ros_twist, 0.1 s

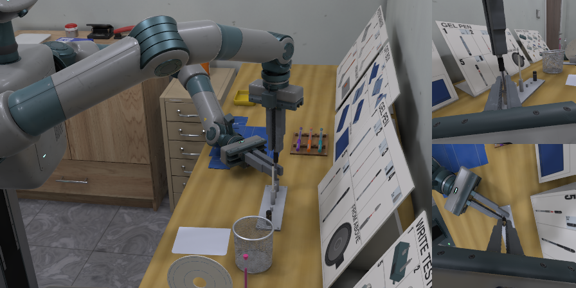R 690 68 140, 0 0 -100, 88 -47 0, 10. L 690 68 65, 63 -78 -1, -78 -63 1, 10. Base. Camera 688 -1250 828, -10 88 -46, 99 9 -4

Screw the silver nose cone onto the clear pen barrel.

right_twist: {linear: {x: 0.000, y: 0.000, z: 0.000}, angular: {x: 0.00, y: 0.00, z: 0.00}}
right_gripper: {position: 0.000}
left_twist: {linear: {x: 0.000, y: 0.000, z: 0.000}, angular: {x: 0.00, y: 0.00, z: 0.00}}
left_gripper: {position: 0.000}
cmd_vel: {linear: {x: 0.000, y: 0.000}, angular: {z: 0.00}}
